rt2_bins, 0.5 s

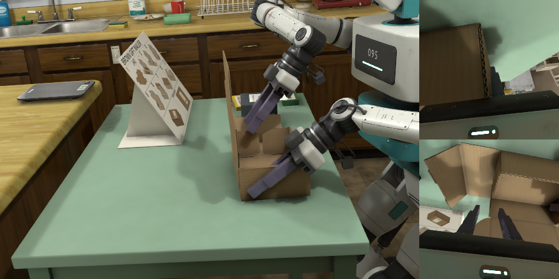R 478 -15 93, 60 -9 -79, 17 99 1, 50. L 542 212 27, 79 -14 -60, 17 98 0, 9. Base. Camera 802 1156 557, -16 -91 -38, -97 21 -8

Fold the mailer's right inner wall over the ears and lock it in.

0 98 59 140 165 174 137 155 128 128 128 128 128 128 255 128 128 128
